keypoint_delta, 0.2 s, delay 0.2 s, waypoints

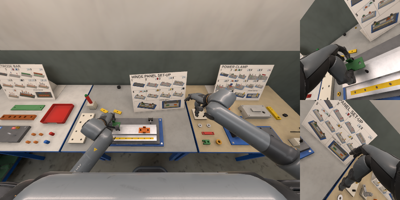R 264 525 355, 1 100 0, -26 1 97, 96, tips 17 -13 122, 29 106 123, 6 107 125, -18 107 121. L -239 596 269, 0 100 0, 18 0 -98, 18, tips 17 -22 108, 26 -69 109, 6 -45 63, -13 -42 57. Base. Head 0 52. Camera 715, 0 79 61, 100 0 0

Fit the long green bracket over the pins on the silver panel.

R500500499501500501500499501t500500500i500500500m500500500r500500500 L502508485498500515503500485t501494498i499508497m500500501r500500500 B500500500
